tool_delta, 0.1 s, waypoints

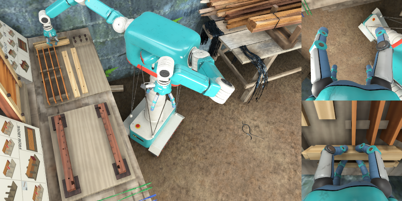R -640 1197 1353, 0 100 -1, -93 1 38, 30, tips 0 -21 122, 21 0 123, 0 22 122, -22 0 123. L 102 910 672, 0 100 0, -83 0 55, 126, tips 0 73 123, 73 0 123, 0 -73 123, -73 0 123. Base. Camera 1253, 5 81 58, 100 -6 0

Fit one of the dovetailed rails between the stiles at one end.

R513488439499500499485t500509495i485500493m500485493r516500493 L500500500500500499500 B500500500
